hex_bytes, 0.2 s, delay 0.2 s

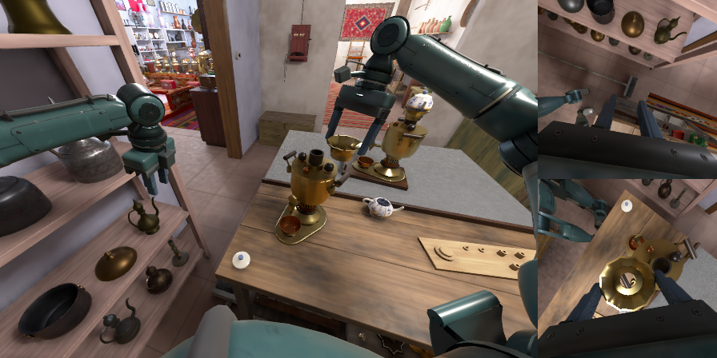R 191 204 411, -22 96 -15, -54 0 84, 90. L -289 300 360, -24 97 4, 15 -1 99, 36. Base. Head -14 38. Camera 551, 0 62 79, 100 0 0

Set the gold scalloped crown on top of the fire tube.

7F080280180080080046C5E37FA8C36F690EAABAD2800800800800800
